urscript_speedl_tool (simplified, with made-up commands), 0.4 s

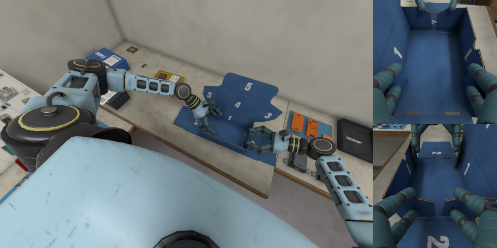R 299 538 203, -81 46 36, 41 0 91, 51, tips 19 -34 131, 19 33 131, -19 31 131, -19 -34 131. L 133 530 281, 69 66 -31, -41 0 -91, 91, tips 19 54 132, 19 -53 131, -19 -59 130, -19 56 131. Base. Head 29 63. Camera 600, 0 89 46, 100 0 0

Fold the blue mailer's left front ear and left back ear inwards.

right: speedl(in_tool([-0.001, 0.000, -0.001, 0.00, 0.00, 0.00]), a=5)
right: rq_move(85)
right: set_thumb([0.000, 0.000, 0.000])
right: set_index([0.000, 0.000, 0.000])
right: set_middle([0.000, 0.003, -0.003])
right: set_ring([0.000, 0.004, 0.003])
left: speedl(in_tool([-0.007, 0.001, -0.013, -0.01, 0.01, -0.01]), a=5)
left: rq_move(42)
left: set_thumb([0.000, 0.000, 0.000])
left: set_index([0.000, 0.000, 0.000])
left: set_middle([0.000, 0.009, 0.001])
left: set_ring([0.000, 0.000, 0.000])
set_base([0.000, 0.000, 0.000])
set_head([0.00, 0.00])
